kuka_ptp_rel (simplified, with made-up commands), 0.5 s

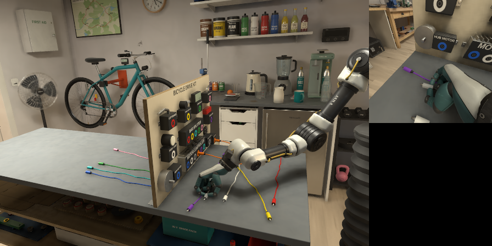R joints 22 19 68 1 -47 66, 594 -426 -1, 41 27 -87, 55 -84 0, 0, tips 17 35 106, 19 57 108, 6 44 64, -9 41 58, -22 41 52. Torso joints 412. Base. Camera 1125 264 560, -52 -80 -29, -83 56 -5

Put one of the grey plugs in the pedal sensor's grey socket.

PTP_REL {A1 -3.27, A2 0.93, A3 11.71, A4 -4.21, A5 -6.97, A6 3.73}
GRIP(0.0)
SET_thumb({thumb_x -0.3, thumb_y -4.9, thumb_z 3.0})
SET_index({index_x -1.0, index_y 5.5, index_z 3.0})
SET_middle({middle_x 0.0, middle_y 1.0, middle_z -0.9})
SET_ring({ring_x -0.6, ring_y 2.5, ring_z -1.9})
SET_little({little_x -0.3, little_y 1.0, little_z -0.7})
